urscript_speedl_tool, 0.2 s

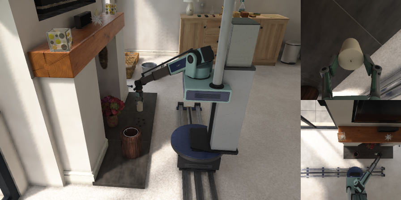R -124 1179 2056, 0 100 0, 81 0 59, 63. Base. Camera 1395, 0 49 87, 100 1 0

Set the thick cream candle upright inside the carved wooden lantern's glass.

speedl(in_tool([-0.164, -0.141, -0.103, -0.01, 0.01, -0.18]), a=5)
rq_move(111)
set_base([0.000, 0.000, 0.00])
